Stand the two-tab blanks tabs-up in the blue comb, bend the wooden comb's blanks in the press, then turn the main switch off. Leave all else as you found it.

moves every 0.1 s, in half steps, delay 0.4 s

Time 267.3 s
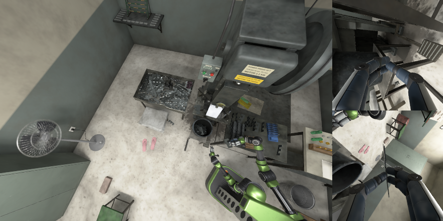C570 R649833264408532476489422438000t500491644i512504645m488504646e717828187 L624932254512551585494586450000t500505643i512497646m488496646e669891145

L507642521476494502500
L506638525480494503500
L506634527484494503500
L506630527486496501500
L505616520488496501500
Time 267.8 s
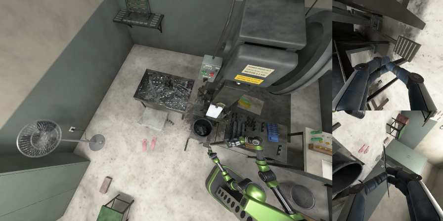C570 R649833264408532476489423438000t500491644i512504645m488504646e717828187 L624964255506570571495571430000t500505643i512497646m488496646e660893151

L503600514
L502582506
L500570500
L500564498
L502566496t500499500i500504498m500504498
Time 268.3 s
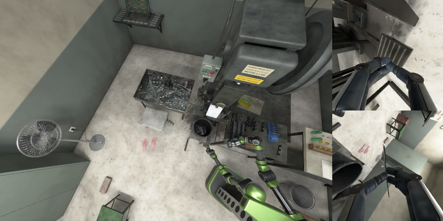C570 R649833264408532476489423438000t500491644i512504645m488504646e717828187 L625991260503577564496564423000t500505643i512497646m488496646e652895166

L502574496t500502501m500504498
L502572496t500503502i500504499
L502556496t500503502m500504499
Li500505499
Lt500503502
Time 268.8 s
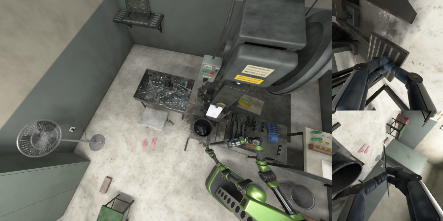C570 R649833264408532476489423438000t500491644i512504645m488504646e717828187 L625999261503577564496564423000t500500641i512495646m488494646e648894177

hold
hold
hold
hold
hold
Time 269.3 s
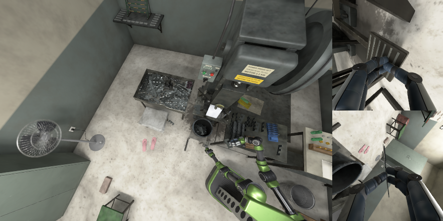C570 R649833264408532476489423438000t500491644i512504645m488504646e717828187 L625999261503577564496564423000t500499641i512494645m488494646e645893184

R496500504
hold
hold
hold
hold
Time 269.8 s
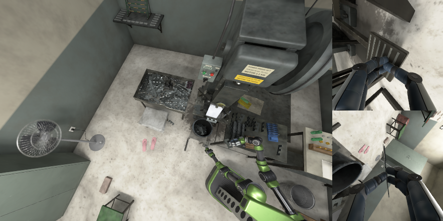C570 R649833264408532476489423438000t500491644i512504645m488504646e717828187 L625999261503577564496564423000t500499641i512494645m488494646e645893184

L502490498t500502503i500507500
L502458498t500505503i500504500m500502499
L502424496t500512504i500497501m500496500
L500400496500502500500t500519504i500490500m500490500
Rt500522488i500479488m500478487 L499378488506506498500t500521505i500488501m500489501
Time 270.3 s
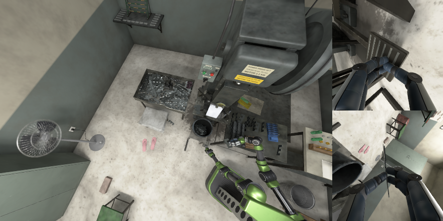C570 R648833264408532476489423438000t500491644i512504645m488504646e717827187 L625999261503577564496564423000t500499641i512494646m488494646e645893184

L496358478514510497500t500523505
L492334473522514498500t500509501m500496500
L490328465528518496500t500502500
L488326465532520496500t500498500
L488326467534522494500
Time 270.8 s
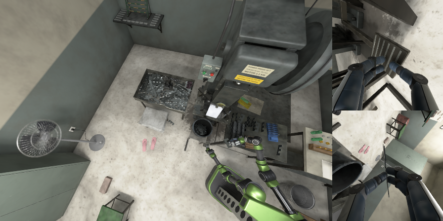C570 R648833265408532476489422438000t500491644i512504645m488504646e717828187 L625993260504577564496564424014t500515645i512485647m488484647e651895170

L490326469541526493500
L492328473547528491500
L496338478551530490500
L495350484555532490500
L497366490555532488500
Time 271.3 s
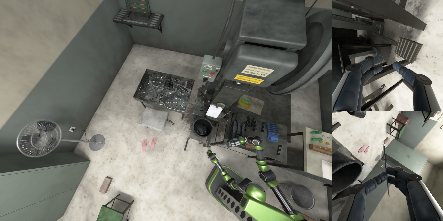C570 R648833265408532476489422438000t500491644i512504645m488504646e717828187 L623959254515563576489578438021t500519645i512482647m488482646e661893152

L498380494557532488500
L500388496555532486500
L500394498555532486500i500501500
L498396498555532486500
L498398500555532486500
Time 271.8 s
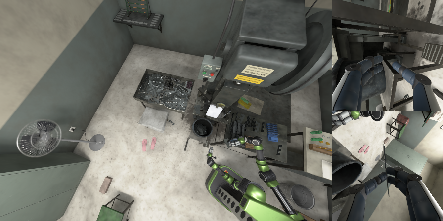C570 R648833265408532476489423438000t500491644i512504645m488504646e717828187 L622929251536533587487594470020t500519645i512481647m488482646e670892151

L498398500555532486500
L500398502555530486500
L502396502555532486500
L504392506553532486500
L505382510553534488500
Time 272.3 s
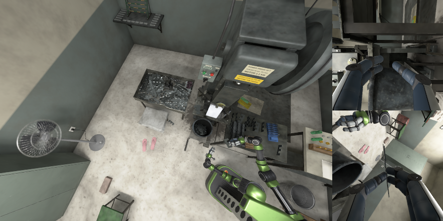C570 R648833265408532476489423438000t500491644i512504645m488504646e717828187 L623907251556496583494599509020t500519645i512482647m488482646e667893158

L507372515551536490500
L509364519549536491500
L512358523545536493500
L514356525540536495500
L516358527538534497500
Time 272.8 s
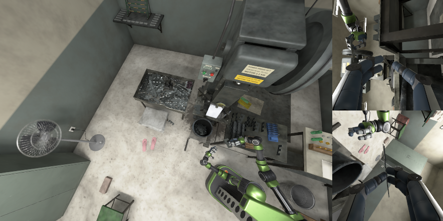C570 R648833265408532476489423438000t500491644i512504645m488504646e717828187 L624885253570463561509589544020t500519645i512482647m488482646e657895164

L522364528534530496500
L528376526530526498500
L540404523520518497500
L545432517
L537462511
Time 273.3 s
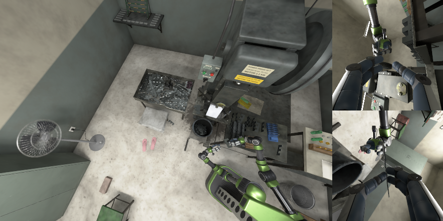C570 R648833265408532476489423438000t500491644i512504645m488504646e717828187 L627857257580447529525573564020t500519645i512482647m488482646e643894175

hold
L508494501500500500500
L502498498
hold
hold
